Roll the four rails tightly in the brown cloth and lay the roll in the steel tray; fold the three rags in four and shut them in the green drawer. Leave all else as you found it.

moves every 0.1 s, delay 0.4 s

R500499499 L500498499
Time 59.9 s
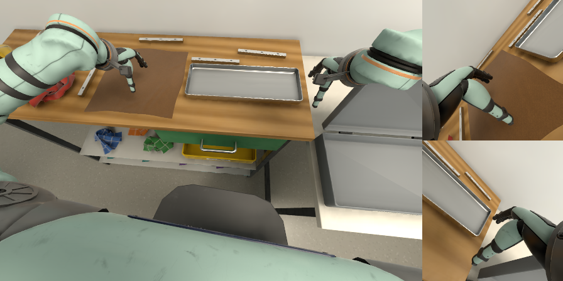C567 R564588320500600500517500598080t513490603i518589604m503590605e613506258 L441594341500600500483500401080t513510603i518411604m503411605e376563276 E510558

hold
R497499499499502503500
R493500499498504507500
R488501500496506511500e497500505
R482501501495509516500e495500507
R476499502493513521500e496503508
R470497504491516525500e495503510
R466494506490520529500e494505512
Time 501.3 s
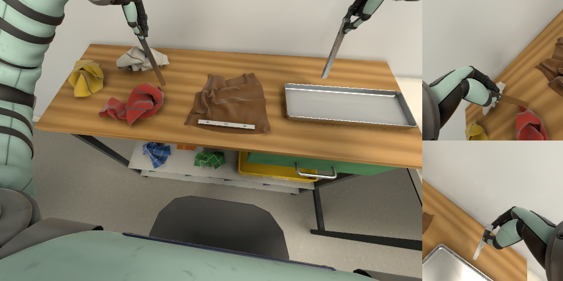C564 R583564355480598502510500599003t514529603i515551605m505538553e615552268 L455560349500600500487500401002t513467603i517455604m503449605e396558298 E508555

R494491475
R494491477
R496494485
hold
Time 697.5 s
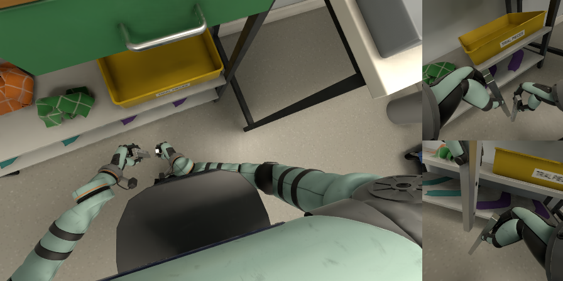C581 R465686250447584488478500597003t517529604i517551606m504539601e557611229 L453656248543590506527493404013t513479604i513443605m505462553e407591161 E485555

hold
hold
hold
hold
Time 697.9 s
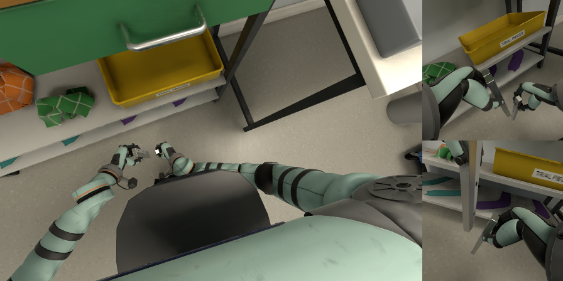C581 R465686250447584488478500597003t514530604i518551606m504539601e557611229 L453656248543590506527493404013t513479604i513443605m505462553e407591161 E485555

hold
hold
hold
hold
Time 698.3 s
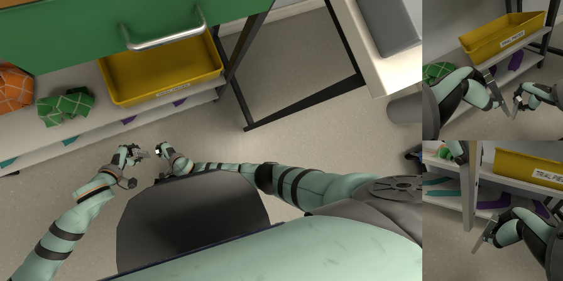C581 R465686250447584488478500597003t514530604i518551606m504539601e557611229 L453656248543590506527493404013t513479604i513443605m505462553e407591161 E485555

Rt504522490
hold
hold
hold
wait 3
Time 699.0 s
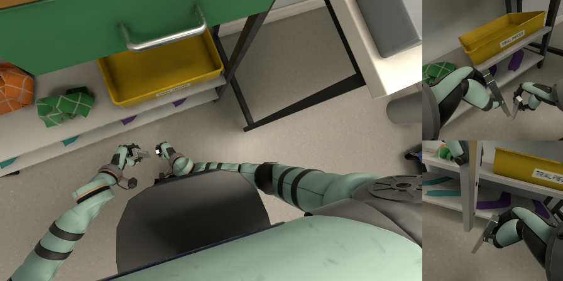C581 R465686250447584488478500597002t513530604i518551606m504539601e557611229 L453656248543590506527493404013t513479604i513443605m505462553e407591161 E485555

hold
hold
hold
hold
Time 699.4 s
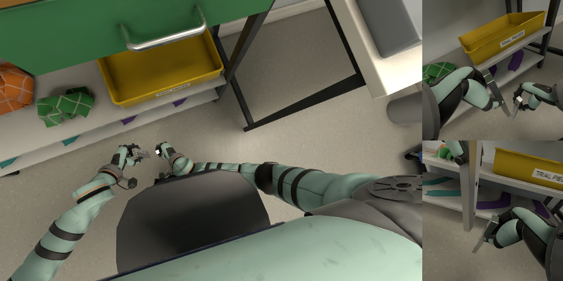C581 R465686250447584488478500597002t512530604i518551606m504539601e557611229 L453656248543590506527493404013t513479604i513443605m505462553e407591161 E485555

hold
hold
hold
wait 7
Rt507521491i498476488
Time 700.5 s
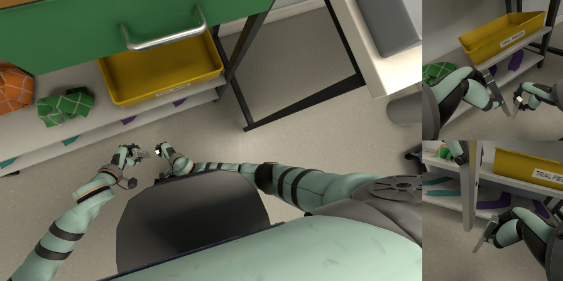C581 R465686250447584488478500597002t512530604i518551606m504539601e557611229 L453656248543590506527493404013t513479604i513443605m505462553e407591161 E485555

hold
hold
hold
hold
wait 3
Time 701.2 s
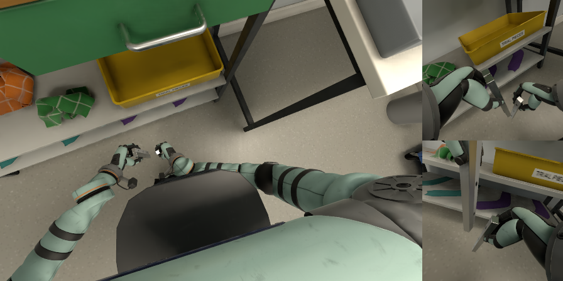C581 R465686250447584488478500597002t512530604i520550606m504539601e557611229 L453656248543590506527493404013t513479604i513443605m505462553e407591161 E485555

R507499502501500498500t508520492i497478489
R513499504501500496500t508518493i497479490m500501501
R514499505501500496500t508517494i497480491
R514500505501500495500t507517494i499481492m500502501e509499506
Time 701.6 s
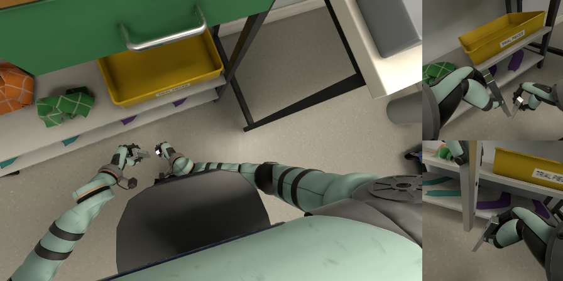C581 R465686250447584488478500597002t512530604i520550606m504539601e557611229 L453656248543590506527493404013t513479604i513443605m505462553e407591161 E485555

R514499505501500495500t505516494i498482492e508499506
R515499506501500495500e509499504
R515499505501500496500e509499503
R515500505502500495500t503516494i503484493e509499503
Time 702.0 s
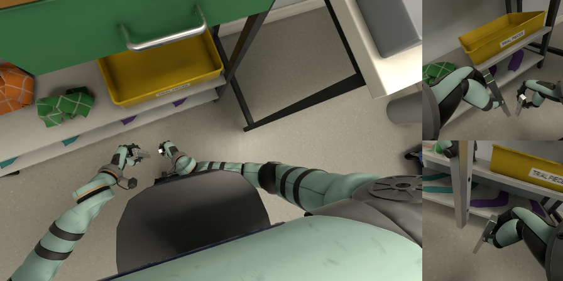C581 R470687252451587489478500598003t514529604i518550606m504540602e560611230 L453656248543590506527493404013t513479604i513443605m505462553e407591161 E485555

R519502506502500495500t500516494
R525505506502500494500
R527506506502500493500t499516494
R527507506501500493500
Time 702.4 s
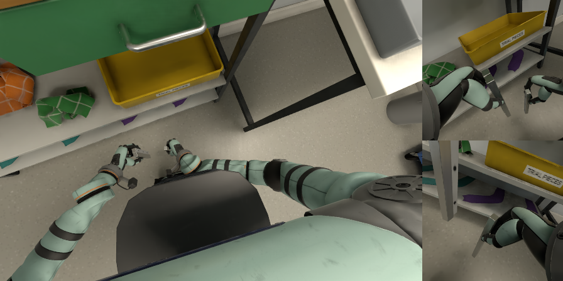C581 R476688254458590490478500598005t517528605i513550605m504541602e564611232 L453656248543590506527493404013t513479604i513443605m505462553e407591161 E485555

R526506506501500494500e512498504
R527506506502500494500t505515495e512497505
R527506505502501494500e511497503
R526506505502501493500e511498502
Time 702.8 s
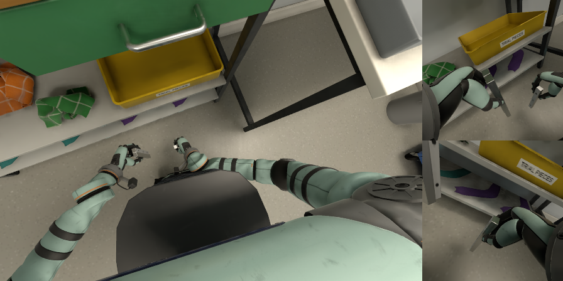C581 R488691257468594493478500597004t513528604i519550605m504541602e571610232 L453656248543590506527493404013t513479604i513443605m505462553e407591161 E485555

R523506504501500495500e509498502
R518506503501500497500
R517505502501500498500
R517505501500500498500
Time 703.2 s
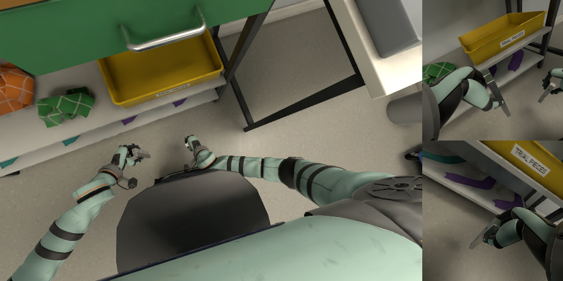C581 R499694260476597495478500598004t513528604i519549605m504541602e575609233 L453656248543590506527493404013t513479604i513443605m505462553e407591161 E485555

R517505502500500498500
R517505502501500498500
R517505502501500497500
R516506502
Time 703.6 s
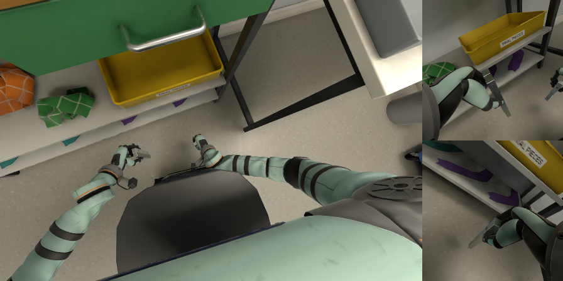C581 R509698261482598496478500598005t513528604i519549605m504541602e579608233 L453656248543590506527493404013t513479604i513443605m505462553e407591162 E485555

R517506501501500498500e504499504
R517505501501500498500
R517505502501500498500
R515505501500500498500
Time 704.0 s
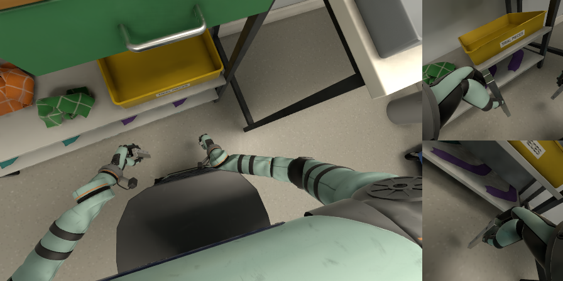C581 R516701262486599497478500598005t513528604i519549605m504541602e582607233 L453656248543590506527493404013t513479604i513443605m505462553e406591161 E485555

R509502500
Rt505516495
R501498500
hold
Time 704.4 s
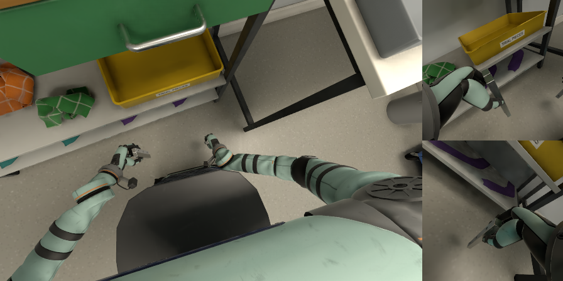C581 R523704263488599498478500598005t513528604i519549605m504541602e583607234 L453656248543590506527493404013t513479604i513443605m505462553e406591161 E485555

hold
hold
hold
hold
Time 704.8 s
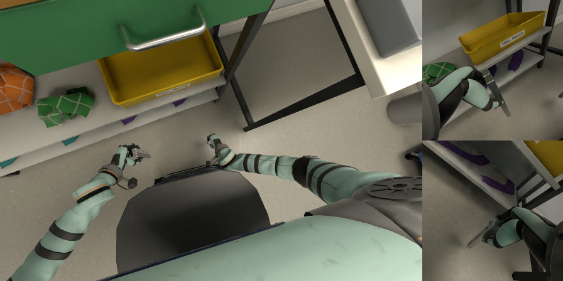C581 R525705263489599497478500598005t513528605i519549605m504541602e584606234 L453656248543590506527493404013t513479604i513443605m505462553e406591161 E485555

hold
hold
hold
hold
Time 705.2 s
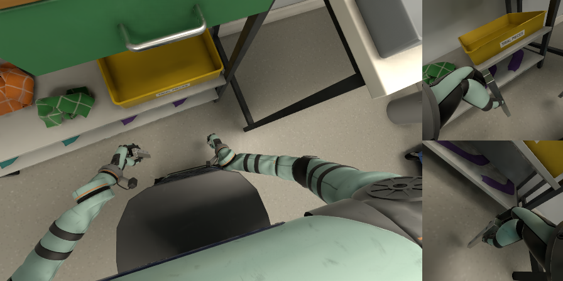C581 R525705263489599497478500598005t514528605i519549605m504541602e584606234 L453656248543590506527493404013t513479604i513443605m505462553e406591161 E485555

hold
hold
hold
hold
